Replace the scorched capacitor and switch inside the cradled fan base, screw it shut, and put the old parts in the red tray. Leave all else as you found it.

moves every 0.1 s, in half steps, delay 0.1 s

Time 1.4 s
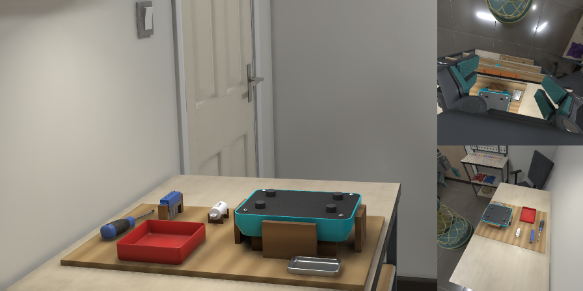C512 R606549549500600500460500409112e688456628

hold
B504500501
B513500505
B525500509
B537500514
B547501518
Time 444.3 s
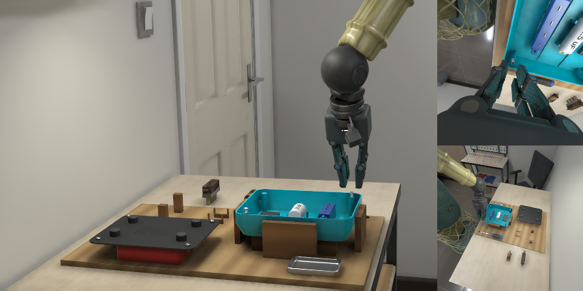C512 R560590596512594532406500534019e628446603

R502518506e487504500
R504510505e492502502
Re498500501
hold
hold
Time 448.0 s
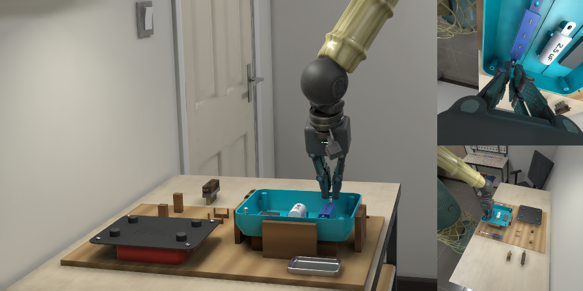C512 R549595594510594533405500530008e618451601

R500500500
hold
hold
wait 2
R500502500
R500504500
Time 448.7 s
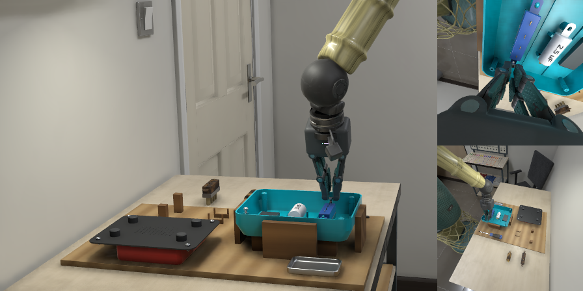C512 R549595594510594533405500530008e618451600

R500506500
R499506498
R499506498
R500506500
R500500500
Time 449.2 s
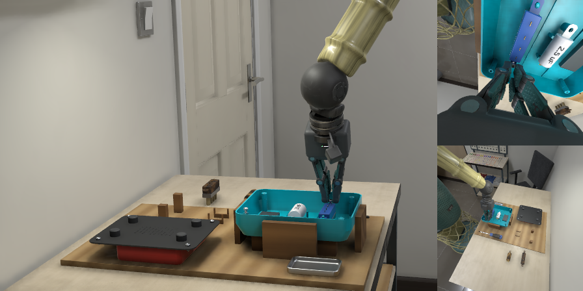C512 R549596593510594533405500530008e617451600

hold
hold
hold
hold
hold
R502494499
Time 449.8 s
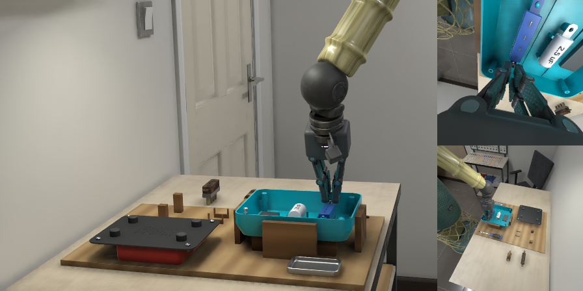C512 R549596593510594533405500530008e617451600

R500488500
R500484500
R500484500
hold
hold
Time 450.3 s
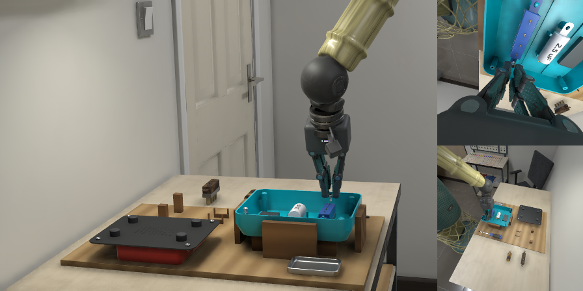C512 R549594593510594533405500530008e619450600

hold
hold
hold
R501506497
R501512497
R500510500
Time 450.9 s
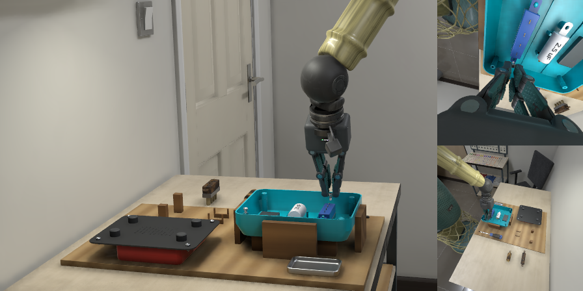C512 R549593593510594533405500530008e619450600

hold
R500500500
hold
hold
R500502500
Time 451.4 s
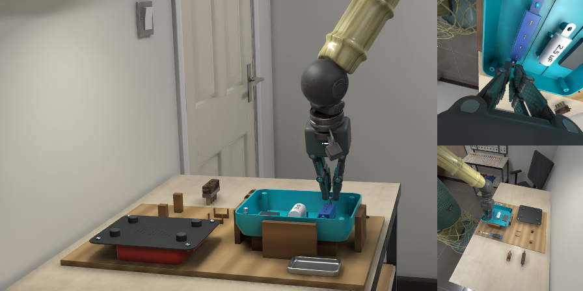C512 R549595593510594533405500530008e618451600

R500504500
R500504500
R499506498
R499506498
R500506500
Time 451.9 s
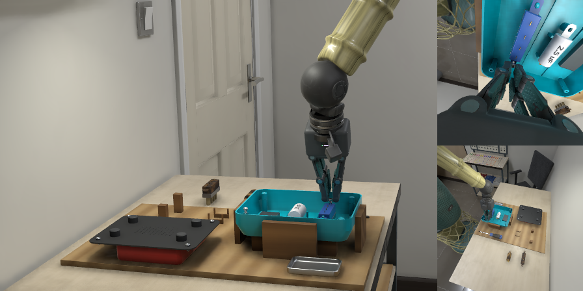C512 R549596593510594533405500530008e617451599

R500508500
R500500500
hold
hold
hold
